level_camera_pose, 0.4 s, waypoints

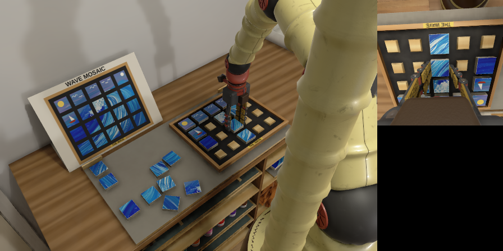R 133 882 898, 1 100 0, -79 1 -62, 50. Base. Camera 940, -3 70 71, 100 5 0
R533720474501600500421501438050 B500500500

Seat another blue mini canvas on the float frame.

R533722474500600501421501438060
